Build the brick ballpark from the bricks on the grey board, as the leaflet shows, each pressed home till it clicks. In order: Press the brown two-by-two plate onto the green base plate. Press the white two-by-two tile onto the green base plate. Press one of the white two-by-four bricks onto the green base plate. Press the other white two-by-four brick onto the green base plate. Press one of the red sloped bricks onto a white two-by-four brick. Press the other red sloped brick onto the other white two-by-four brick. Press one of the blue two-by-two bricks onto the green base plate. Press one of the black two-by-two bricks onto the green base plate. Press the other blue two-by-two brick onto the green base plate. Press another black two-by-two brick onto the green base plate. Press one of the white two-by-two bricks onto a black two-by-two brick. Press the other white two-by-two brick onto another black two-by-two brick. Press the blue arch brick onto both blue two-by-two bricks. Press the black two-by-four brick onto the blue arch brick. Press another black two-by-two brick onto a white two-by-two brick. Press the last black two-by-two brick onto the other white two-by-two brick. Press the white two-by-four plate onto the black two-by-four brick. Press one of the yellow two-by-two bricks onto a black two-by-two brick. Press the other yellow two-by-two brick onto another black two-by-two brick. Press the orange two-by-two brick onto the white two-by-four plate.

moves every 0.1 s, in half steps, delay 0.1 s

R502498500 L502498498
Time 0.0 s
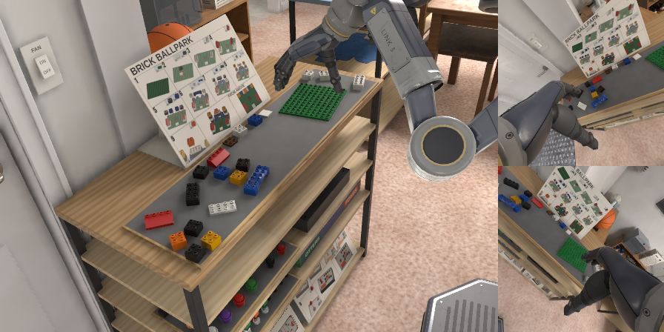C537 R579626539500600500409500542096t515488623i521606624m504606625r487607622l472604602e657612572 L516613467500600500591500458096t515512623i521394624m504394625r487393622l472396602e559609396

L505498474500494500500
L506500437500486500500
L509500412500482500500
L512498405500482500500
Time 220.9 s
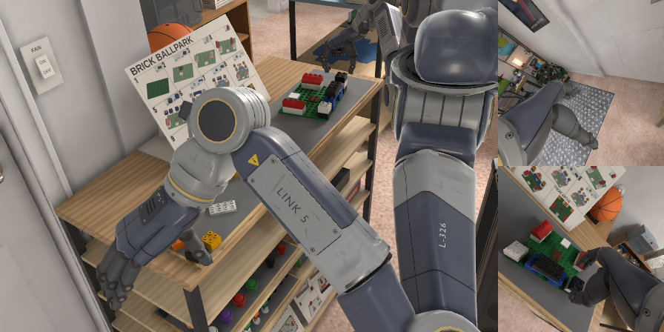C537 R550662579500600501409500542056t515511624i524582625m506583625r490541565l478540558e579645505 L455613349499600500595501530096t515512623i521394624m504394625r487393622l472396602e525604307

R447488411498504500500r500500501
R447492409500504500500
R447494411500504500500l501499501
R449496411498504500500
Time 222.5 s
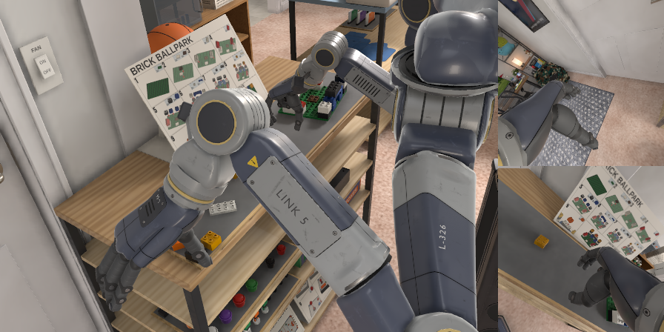C537 R502659501500600500416500554057t515511624i524582625m506583625r490540566l479539560e585651466 L455613348500600500595500530096t515512623i521394624m504394625r487393622l472396602e525604307

R447502411498504500500
R447502411498504500500
R448504413498506500500e428496573
R448506413e413488571
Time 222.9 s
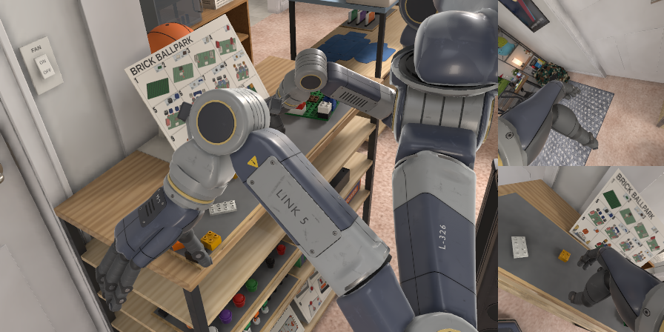C537 R490660481500600500418500557057t515511624i524582625m506583625r490540566l479539560e578652478 L455613348500600500595500530096t515512623i521394624m504394625r487393622l472396602e525604307

R450506415500504500500e403480552
R449506411498504500500e398474529
R448506413498506500500
R448508413
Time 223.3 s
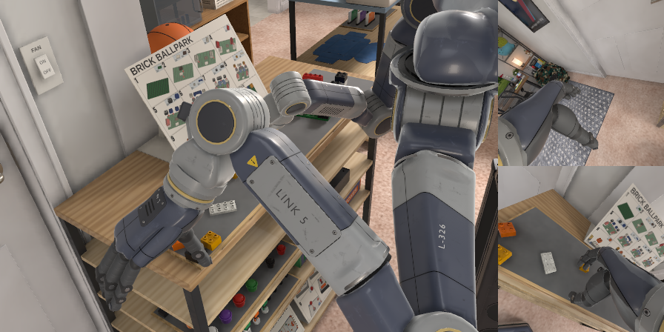C537 R478661462500600500420500560057t515511624i524582625m506583625r490540566l479539560e557648489 L455613349499600500595500530096t515512623i521394624m504394625r487393622l472396602e525604307

R448510413498504502500
R450512413
R451514417
R452516421498500500500
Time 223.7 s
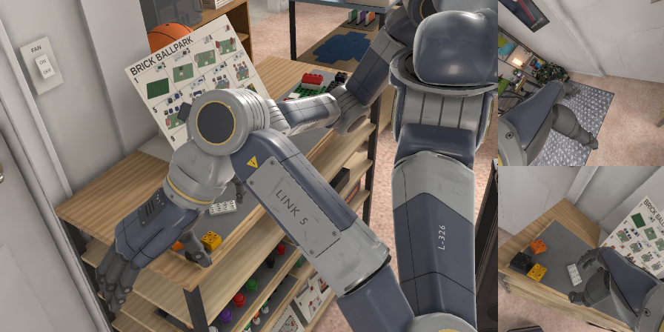C537 R466664443500600500421500562057t515511624i524582625m506583625r490540566l479539560e538641483 L455613348500600500595500531096t515512623i521394624m504394625r487393622l472396602e525604307

R460522431
R469526445e467474464
R481526469
R493524489
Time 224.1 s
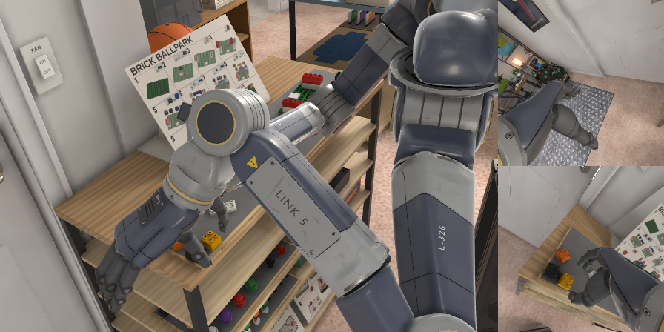C537 R458669429501600500422500562057t515511624i524582625m506583625r490540566l479539560e528634473 L455613348500600500595500531096t515512623i521394624m504394625r487393622l472396602e525604307

R502516500
R502506502
hold
hold
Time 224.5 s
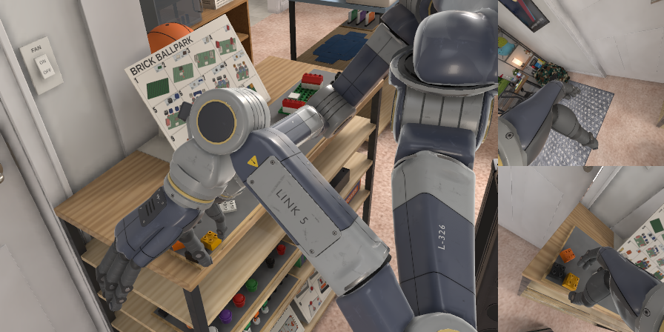C537 R457672428500600500422500562057t515511624i524582625m506583625r490540566l479539560e527634472 L455613349499600500595500530096t515512623i521394624m504394625r487393622l472396602e525604307

hold
hold
R505498503
hold
R503498503
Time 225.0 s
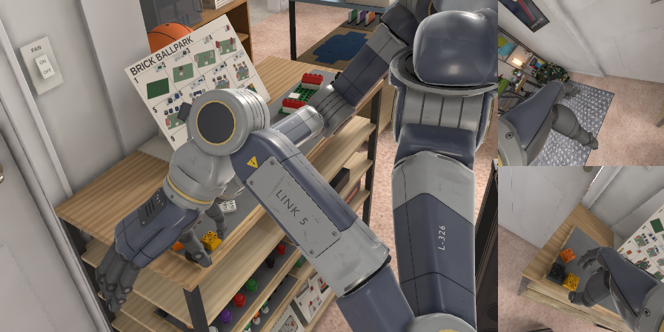C537 R457672428500600500421500562057t515511624i524582625m506583625r490540566l479539560e528634472 L455613348500600500595500530096t515512623i521394624m504394625r487393622l472396602e525604307

hold
hold
R504512499t500503500i500496500m500497500
R504524499t500505500i500495500m500495500
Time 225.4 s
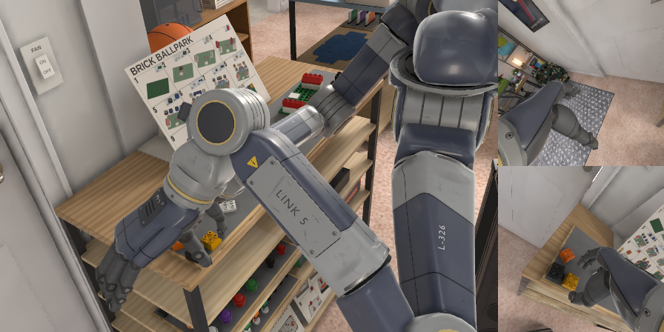C537 R457672428500600500421500562057t515511624i524582625m506583625r490540566l479539560e528634473 L455613348500600500595500530096t515512623i521394624m504394625r487393622l472396602e525604307

R504530499i500495500
R502528502500500502500t500504500i500495500m500495500
R502522502t500504500i500495500m500495500
R502516502t500504500i500495500m500495500
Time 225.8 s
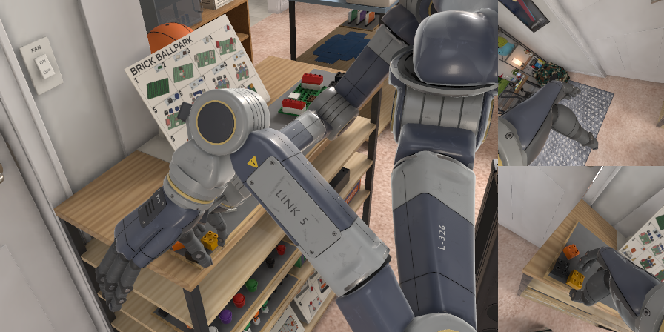C537 R457679428500600500421500562045t515516625i524576625m506576625r490540566l479539560e529635472 L455613348500600500595500530096t515512623i521394624m504394625r487393622l472396602e525604307

Rt500504500i500495500m500495500
R502502502t500504500i500495500m500495500
Rt500504500i500495500m500495500
Rt500505500i500495500m500495500
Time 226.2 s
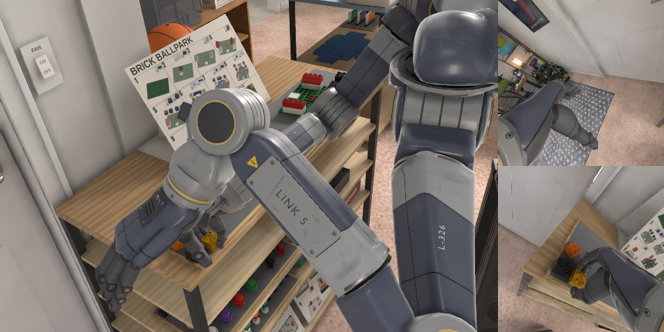C537 R457681428500600500421500562034t515521625i524569625m506570625r490540566l479539560e530636472 L455613348500600500595500530096t515512623i521394624m504394625r487393622l472396602e525604307

Rt499505500i500495500m500495500
Rt500501500i499499500m501500500
Rt500509498i499496499m500497499r500500499l500500499
Rt501519495i498492497m499492497r500500497l500500497
Rt502525492i498488496m499489495l501500497
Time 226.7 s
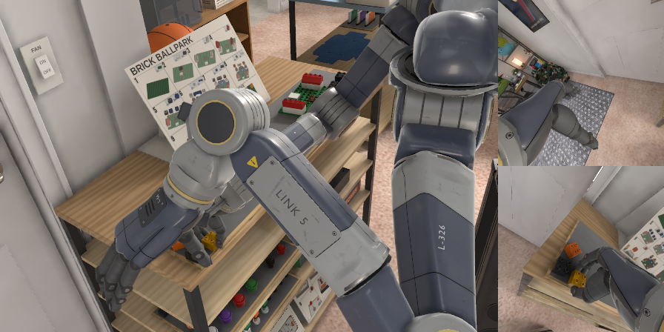C537 R457681428500600500421500562029t515523625i524566626m507567625r490540566l479539560e530636472 L455613348500600500595500530096t515512623i521394624m504394625r487393622l472396602e525604307

Rr500500497
R502494502t502524492i499487496m500488495r500500497l501501497
R502474502t502524493m500488496
R503454503r500500497l500500498
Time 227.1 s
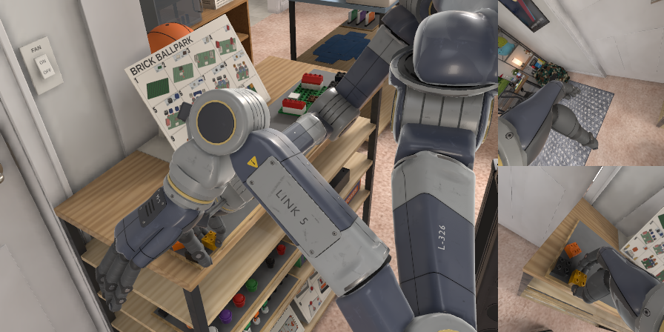C537 R458680428500600500421500562026t515525624i523566625m506567625r490540562l479539556e530636472 L455613348500600500595500530096t515512623i521394624m504394625r487393622l472396602e525604307

R502456520r500500497l500500498
R500476537
R499510539r500501497l500501498
R499538533
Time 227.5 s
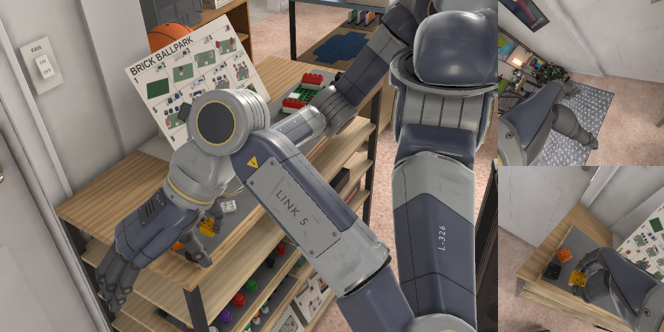C537 R457673432500600500422500562026t515525624i524566625m507567625r491540559l479540553e529636475 L455613348500600500595500530096t515512623i521394624m504394625r487393622l472396602e525604307

R500540518
R501528506t503524493r499501499l500501499
R502514500
hold
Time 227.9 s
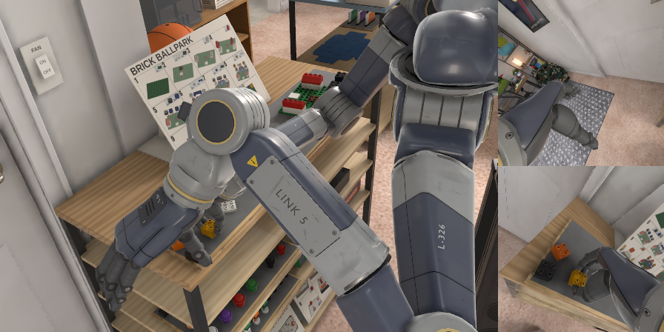C537 R457680436500600500421500562026t515525624i524566625m507567625r490541557l479541552e533638477 L455613349500600500595500530096t515512623i521394624m504394625r487393622l472396602e525604307

Rr500502499
hold
Rt502519495i499490498m499491497r500501500
Rt500506499i499497499m500497499r500499500
Rt500499500i500501500m500501500
Rt500498500i500502500m500502500r500499500
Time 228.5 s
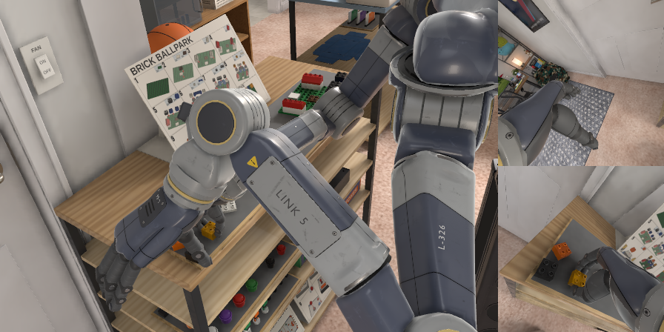C537 R457681436500600500421500562028t515524625i524566625m507567625r490542556l478541551e533638477 L455613348500600500595500530096t515512623i521394624m504394625r487393622l472396602e525604307

Rt500497500i500503500m500503500
Rt500496500i500504500m500504500
Rt500493500i500509500m500508500r500500503l500500503
Rt500495500m500507500r500499504l500499503
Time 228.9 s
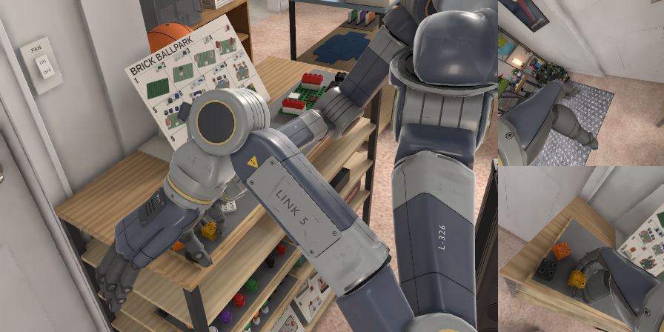C537 R457681436500600500421500562036t515520625i524571625m507571625r490542556l478541551e533638477 L455613348500600500595500530096t515512623i521394624m504394625r487393622l472396602e525604307

Rr500499507l501498506
hold
Rr500499504l500500503
Rr500500502l500500502
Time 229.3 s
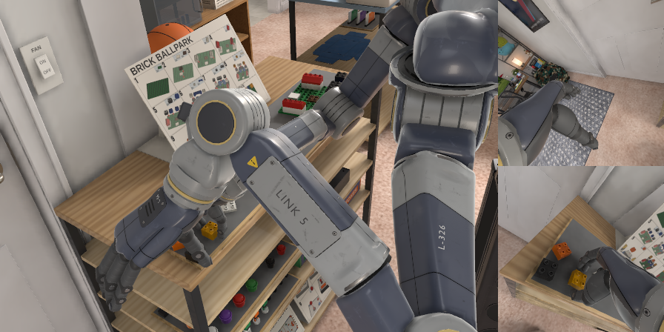C537 R457681436500600500421500562046t515516625i524577625m507577625r490541563l479539557e533638477 L455613348500600500595500530096t515512623i521394624m504394625r487393622l472396602e525604307

Rr500500502l500500502
hold
R502498502
hold
R502496502e493496504
R502484502
R502470502
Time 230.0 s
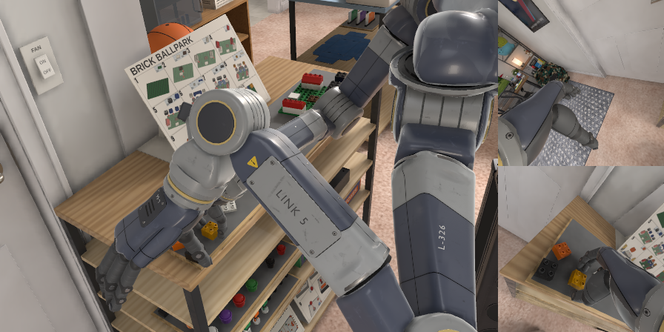C537 R457681436500600500421500562047t515516624i524577625m507577625r490540566l479539559e532638477 L455613348500600500595500530096t515512623i521394624m504394625r487393622l472396602e525604307

R502452502
R502442502
R502460502
R502484502
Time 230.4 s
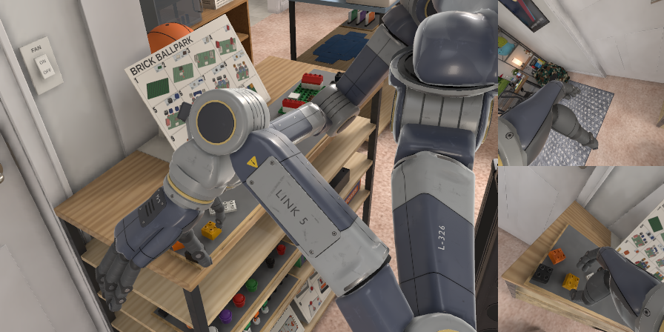C537 R457671436499600500422500562047t515516624i524577625m507577625r490540566l479539559e530636477 L455613348500600500595500530096t515512623i521394624m504394625r487393622l472396602e525604307

hold
hold
R502496498500486500500t500496500i500504500m500504500
R500494492500470500500t500495500i500506500m500506500
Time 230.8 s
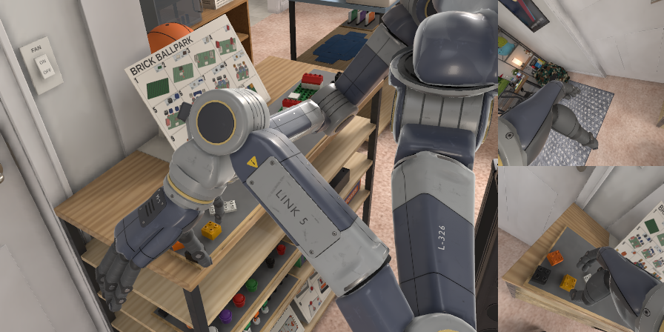C537 R457670436500600500421500562047t515516624i524577625m507577625r490540566l479539559e530636477 L455613348500600500595500530096t515512623i521394624m504394625r487393622l472396602e525604307

R498494492500466500500
R498494490500466500500
R498496490500464500500
R497498488500464500500e503500522
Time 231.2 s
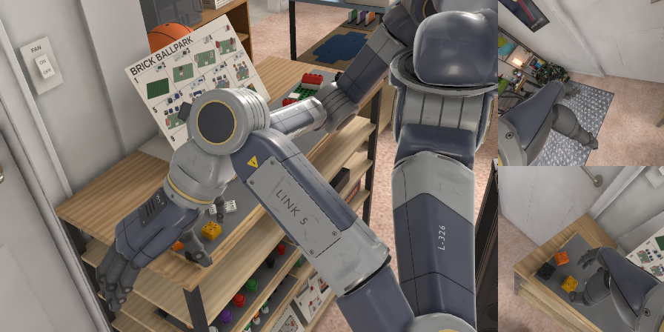C537 R456668434500600500409500542057t515511624i524583625m507583625r490540566l479539559e531637481 L455613348500600500595500530096t515512623i521394624m504394625r487393622l472396602e525604307

R498498490500466500500e500498520
R498498490500466500500
R498498490500466500500
R497498488498464500500
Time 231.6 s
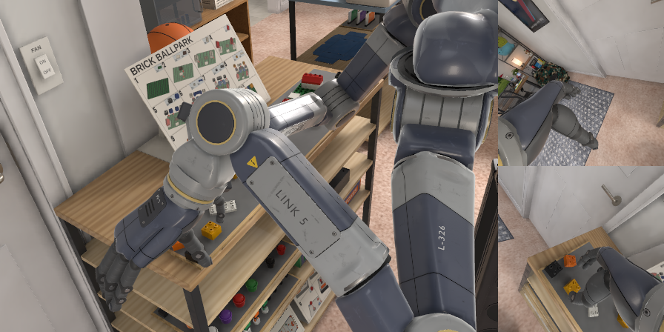C537 R455668431500600501401500516057t515511624i524583625m507583625r490540566l479539559e532637485 L455613348500600500595500530096t515512623i521394624m504394625r487393622l472396602e525604307

R495498489498464500500
R497500488500466500500
R498500490500466500500
R498498490498466500500
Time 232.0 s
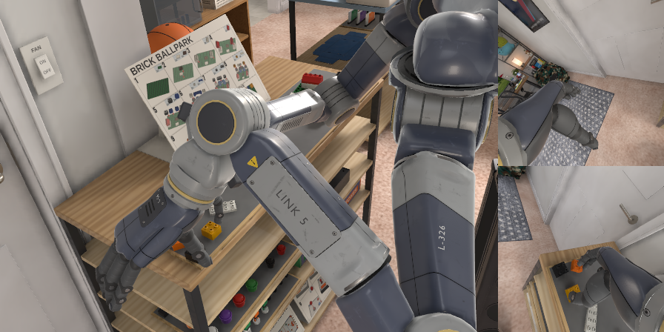C537 R454668429500600500401500489057t515511624i524583625m507583625r490540566l479539559e532636488 L455613348500600500595500530096t515512623i521394624m504394625r487393622l472396602e525604307

R496498491498466500500
R498500490500464500500
R498500490500464502500e487484513
R498500490500466500500
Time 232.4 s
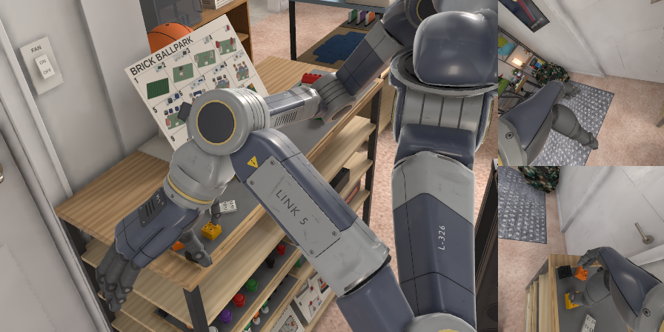C537 R452668426500600500407500463057t515511624i524583625m507583625r490540566l479539559e531635490 L455613348500600500595500530096t515512623i521394624m504394625r487393622l472396602e525604307

R496500491500466500500
R497502488498466500500
R497502488498466500500
R498502490500464500500
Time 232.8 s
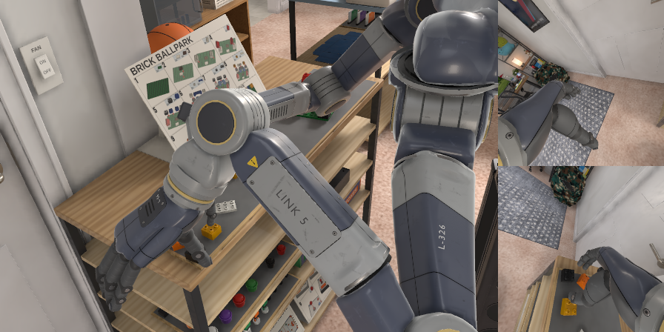C537 R451669423500600500420500440057t515511624i524583625m507583625r490540566l479539559e528632492 L455613348500600500595500530096t515512623i521394624m504394625r487393622l472396602e525604307

R498502490500464500500
R498504490500466500500
R498504492500468500500
R499506494498472500500
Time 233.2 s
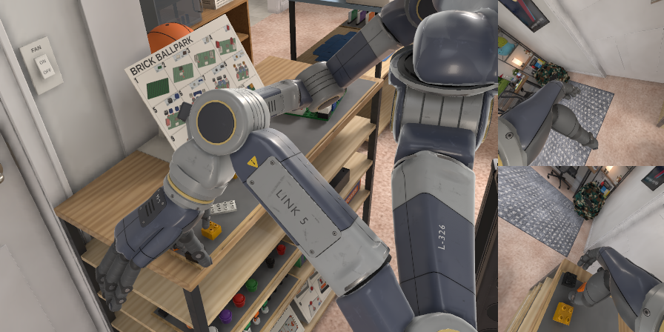C537 R450670421500600500439500421057t515511624i524583625m507583625r490540566l479539559e524628491 L455613348500600500595500530096t515512623i521394624m504394625r487393622l472396602e525604307

R501510496498484500500
R502514500
R502510502500500500500
hold
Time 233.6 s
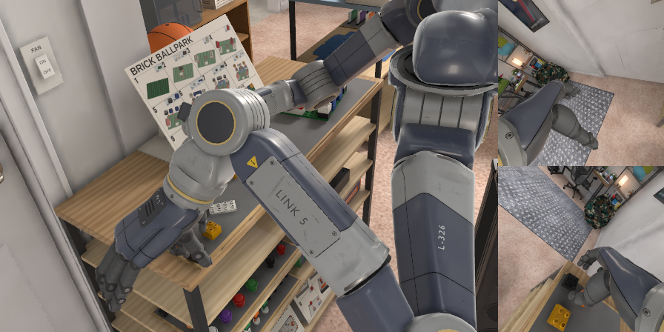C537 R449672420500600500450500414057t515511624i524583625m507583625r490540566l479539559e522627490 L455613348500600500595500530096t515512623i521394624m504394625r487393622l472396602e525604307

hold
hold
R504510501t500506500i499495500m500495500
R504522501
R504528501t500506500i500495500m500495500
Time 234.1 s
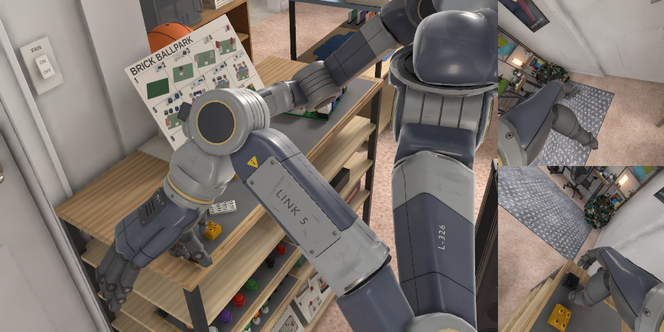C537 R450674420500600500450500414055t515512625i524582625m507582625r490540566l479539559e523627489 L455613348500600500595500530096t515512623i521394624m504394625r487393622l472396602e525604307

R502526502t500504500i500495500m500495500
R502522502t500504500i500495500m500495500
R502514502t500504500i500495500m500495500
R502506502t500504500i500495500m500495500
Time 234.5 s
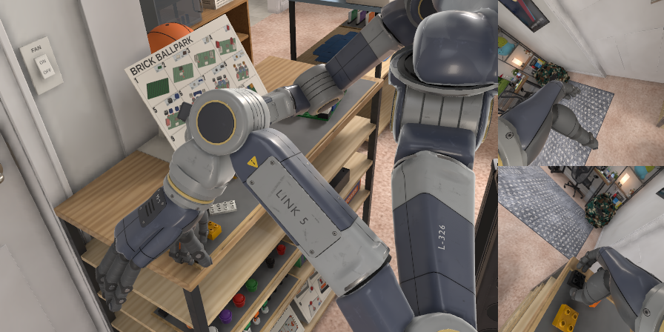C537 R450680420500600500450500414041t515519625i524575625m507575625r490540566l479539559e524629488 L455613348500600500595500530096t515512623i521394624m504394625r487393622l472396602e525604307

Rt500504500i500495500m500495500
Rt500504500i500495500m500495500
Rt500505500i500495500m500495500
Rt499500500i500495500m500495500
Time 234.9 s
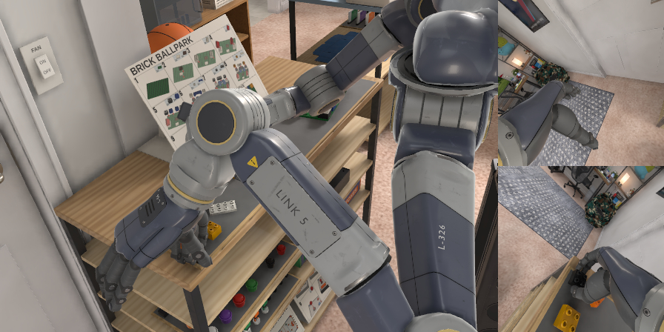C537 R450681420500600500450500414031t515523625i524569626m507569625r490540566l479539559e524629488 L455613348500600500595500530096t515512623i521394624m504394625r487393622l472396602e525604307

Rt500505499i500497499m500498499
Rt501515496i499494498m499494497r500500498l500500498
Rt502525492i499491497m499491496r500500497
Rt502526492i499489497m499490496l501500497
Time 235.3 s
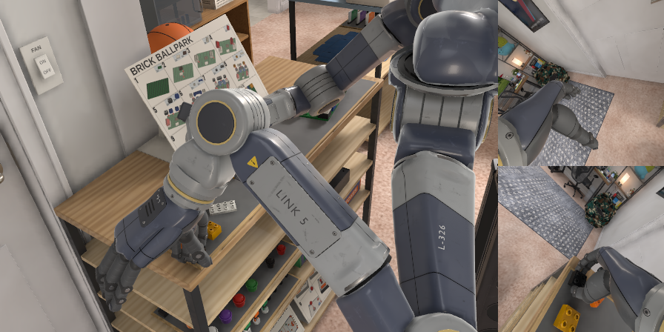C537 R450681420500600500450500414028t515524625i524566625m507567625r490541565l479539559e524629488 L455613348500600500595500530096t515512623i521394624m504394625r487393622l472396602e525604307

Ri498488497m500489496r500500497
R502494502r500500497l501501498
R502474502l500500498
R505452505r500500497l500500498e491486514
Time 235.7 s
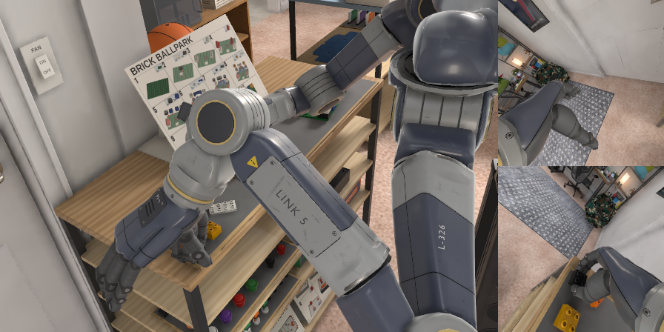C537 R450680420500600500450500414026t515526624i523567625m507567625r490540561l479540556e524629488 L455613348500600500595500530096t515512623i521394624m504394625r487393622l472396602e525604307

R514448517500510500500e502494528
R526454535500522500500r500501497l500501498
R540464559500528500500
R554472578500530500500
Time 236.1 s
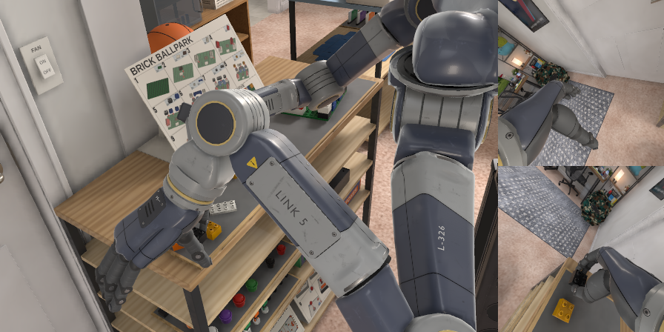C537 R452670423500600500443500418026t515526624i523567625m507567625r490541559l479540554e526629494 L455614348500600500595500530096t515512623i521394624m504394625r487393622l472396602e525604307

R560478585500532500500r499501498l500501498
R560482587502532500500
R560486587502532498500
R558490587500532498500e587536505
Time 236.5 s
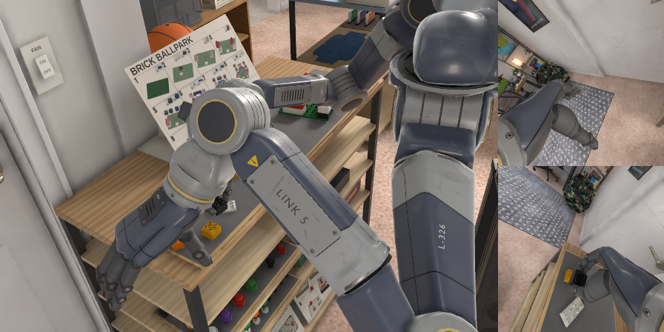C537 R464665441499600500425499434026t515526624i523567625m507567625r490542556l478541551e543638502 L455613349500600500595500530096t515512623i521394624m504394625r487393622l472396602e525604307

R558492587500532498500e589534493
R561492589502532498500e587532477
R563492588502530500500e585530459
R561494589502530500500
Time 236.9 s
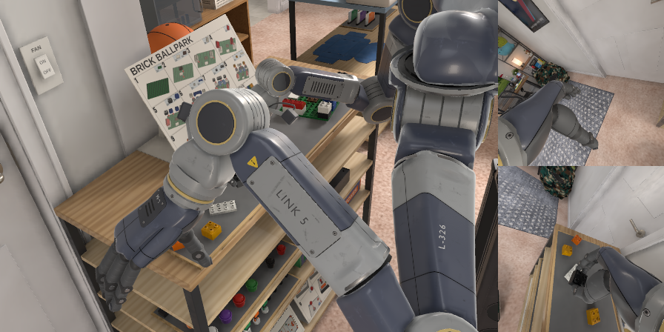C537 R476663460499600499411499454026t515526624i523567625m507567625r490542556l478541551e564647500 L455613348500600500595500530096t515512623i521394624m504394625r487393622l472396602e525604307

R561496589502532498500
R561496589502532498500
R560496587502530498500
R561498589502530498500
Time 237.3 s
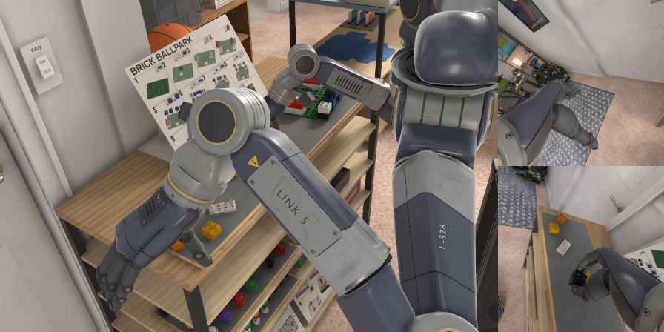C537 R489661479499600500403499477026t515526624i523567626m507567625r490542556l478541551e579652482 L455613349500600500595500530096t515512623i521394624m504394625r487393622l472396602e525604307

R561500589502530498500
R561500589502532498500
R561498589500532498500
R561498589500532500500
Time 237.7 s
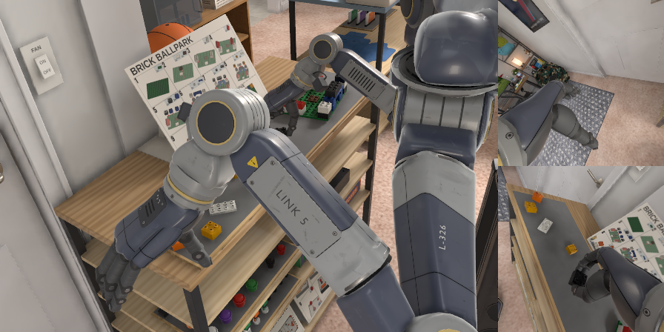C537 R502661498499600500400499501026t515526624i523567626m507567625r490542556l478541551e581651465 L455613348500600500595500530096t515512623i521394624m504394625r487393622l472396602e525604307

R561500589500530500500
R561500589502530498500
R561500589502532498500
R561500589500532500500
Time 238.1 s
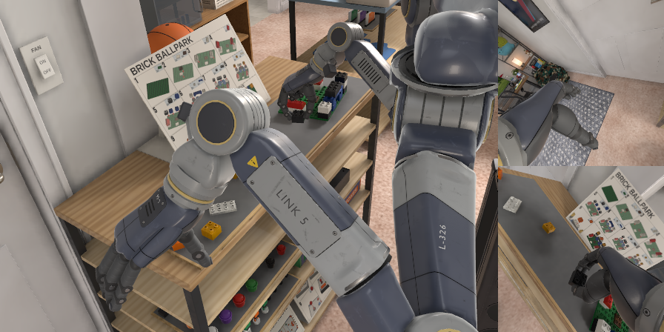C537 R515660518499600500403499525026t515526624i523567626m507567625r490542556l478541551e579651463 L455613348500600500595500530096t515512623i521394624m504394625r487393622l472396602e525604307

R561500589500524500500
R558502585500516500500
R552504578
R546506568502502500500
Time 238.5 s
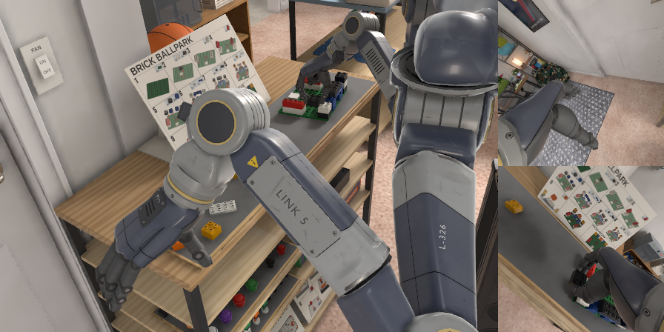C537 R527660537499600500409499542026t515526624i523567626m507567625r490542556l478541551e579652471 L455613348500600500595500530096t515512623i521394624m504394625r487393622l472396602e525604307

R535514547
R521522528
R511524512
R505522503
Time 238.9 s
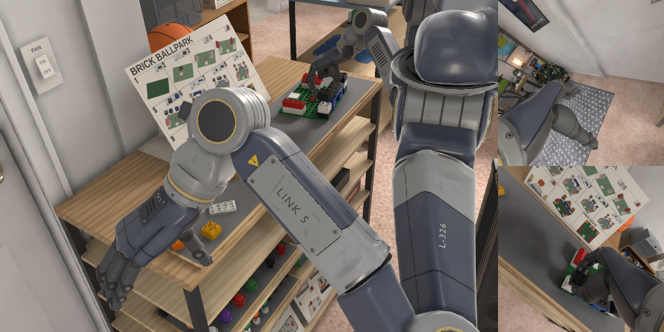C537 R535664548499600500410499543026t515526624i523567626m507567625r490542556l478541551e579652477 L455613349499600500595500530096t515512623i521394624m504394625r487393622l472396602e525604307

R502514500
hold
hold
hold
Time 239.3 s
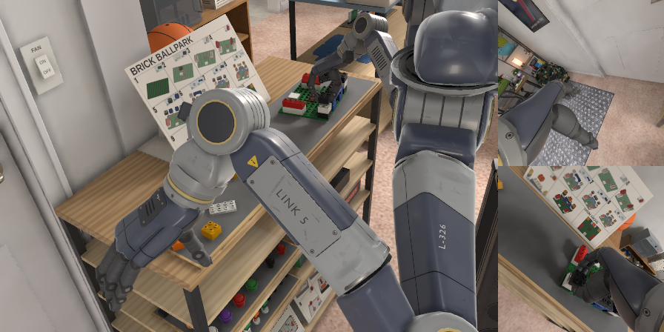C537 R535667548500600501410499543026t515526624i523567626m507567625r490542556l478541551e579652476 L455613349500600500595500530096t515512623i521394624m504394625r487393622l472396602e525604307

R502500500
Rt503524493i499488496r500501500
R502500500
hold
R500500500
hold
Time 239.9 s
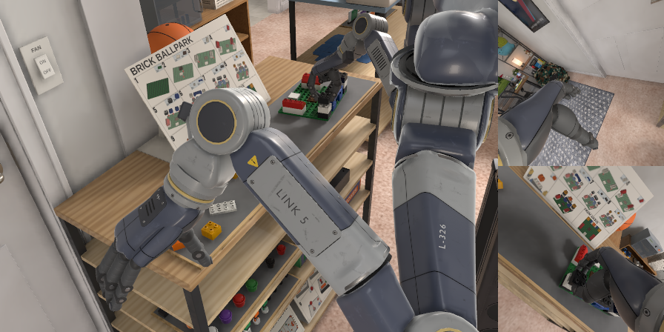C537 R535667548500600501410499543026t515526624i524566625m507567625r490543556l478541551e579652475 L455613349500600500595500530096t515512623i521394624m504394625r487393622l472396602e525604307

R502500500
hold
R504504501500502500500
R504510501500504500500
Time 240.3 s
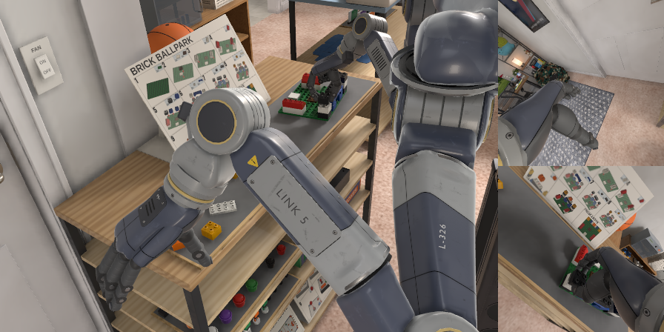C537 R535667548500600501410499543026t515526624i524566625m507567625r490543556l478541551e579652475 L455613349500600500595500530096t515512623i521394624m504394625r487393622l472396602e525604307

R504510499
R502506500
R502506500
R502508500
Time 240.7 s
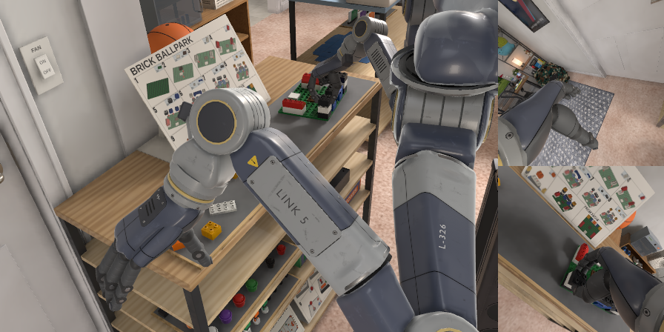C537 R535669548500600501411499545026t515525624i524566625m507567625r490543556l478541551e579652474 L455613349500600500595500530096t515512623i521394624m504394625r487393622l472396602e525604307

hold
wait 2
R502512500
R502516500
R502522500
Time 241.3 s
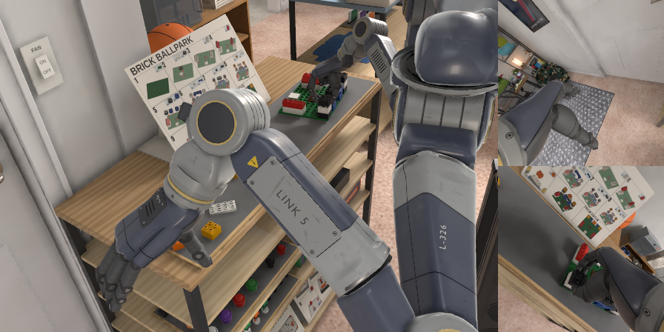C537 R535669548499600501411499545026t515525624i524566625m507566625r490543556l478541551e578652473 L455613348500600500595500530096t515512623i521394624m504394625r487393622l472396602e525604307

R502528502
R502528502
hold
hold
